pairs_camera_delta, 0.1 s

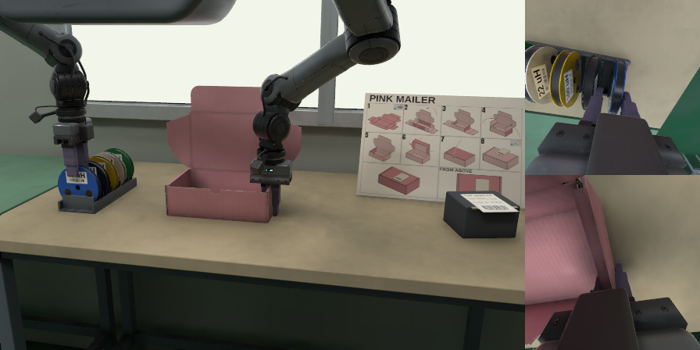R 21 85 1197, 0 96 29, 98 6 -19, 13. L -461 -14 1218, 0 96 29, -21 28 -94, 34. Base. Camera 1285, 0 -96 -28

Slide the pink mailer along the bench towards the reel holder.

R: position x=+0 y=+0 z=+0 rotation rx=-0.5 ry=+0.1 rz=-0.2 grip=+15 | L: position x=+1 y=+0 z=-1 grip=-26 | base forward=+0 left=+0 turn_left=+0.0
